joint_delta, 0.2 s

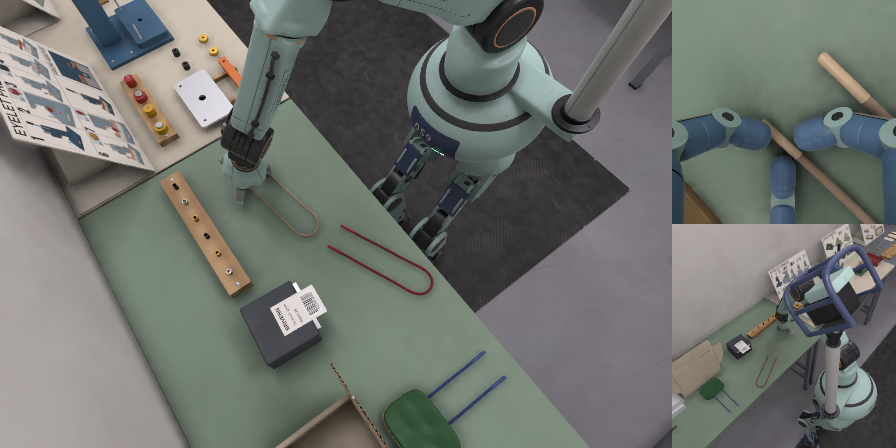R joints 15 42 105 -44 21 -77, 471 -207 2, 9 -31 -95, -21 92 -33, 19, tips 0 -18 132, 15 7 131, -15 8 131. Torso joints 276. Base. Camera 602 326 856, -24 -33 -91, -76 65 -4

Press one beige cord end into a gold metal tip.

R500507496492500508504t500500500i501506505m499504504 B500500500
